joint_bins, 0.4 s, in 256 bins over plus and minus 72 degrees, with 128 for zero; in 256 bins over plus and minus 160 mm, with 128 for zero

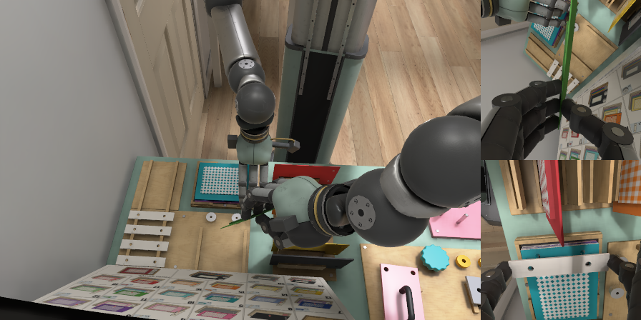R joints -15 7 -26 112 0 -94 15, 338 -103 68, 2 1 -100, 98 20 2, 104, tips 0 -63 146, 23 89 140, 0 58 147, -23 78 145. L joints 82 21 -95 75 -59 26 10, 548 -41 286, -22 -56 -79, 68 50 -54, 0, tips 0 8 144, 23 -6 146, 0 -6 146, -23 -6 146. Torso joints 913. Base. Camera 793 0 783, -55 -17 -82, -26 96 -2

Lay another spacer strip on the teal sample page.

128 128 129 127 128 129 127 180 128 128 128 128 128 128 128 128 128 128 128 128 128 128 128 128 128 128 128 0 128 128 128 128 128 128 128 128 128 128 128 128 128 128 128 128
